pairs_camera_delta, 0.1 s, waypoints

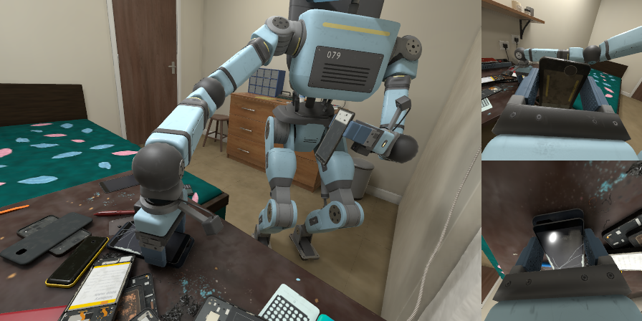R -147 159 428, -11 86 50, -20 47 -86, 70. L 257 -86 542, -94 -31 -17, -3 -39 92, 71. Camera 351, 10 -92 -39

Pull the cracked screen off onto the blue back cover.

R: position x=+0 y=+2 z=+1 rotation rx=+0.2 ry=-0.1 rz=+0.1 grip=-10 | L: position x=+0 y=+0 z=+0 grip=-10
